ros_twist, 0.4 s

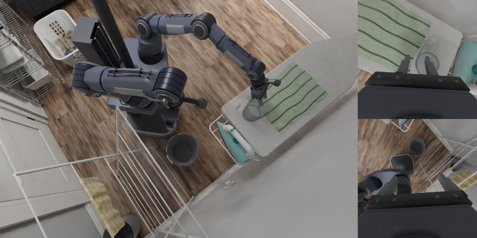R 291 -339 1344, 0 0 -100, 0 -100 0, 110. L 730 -95 997, 49 -27 -83, -39 -92 7, 40. Camera 346 -544 2011, -5 26 -96, 99 15 -1

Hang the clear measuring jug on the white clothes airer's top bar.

right_twist: {linear: {x: 0.000, y: 0.000, z: 0.000}, angular: {x: 0.00, y: 0.00, z: 0.00}}
right_gripper: {position: 0.110}
left_twist: {linear: {x: 0.000, y: 0.000, z: 0.000}, angular: {x: 0.00, y: 0.01, z: 0.00}}
left_gripper: {position: 0.003}
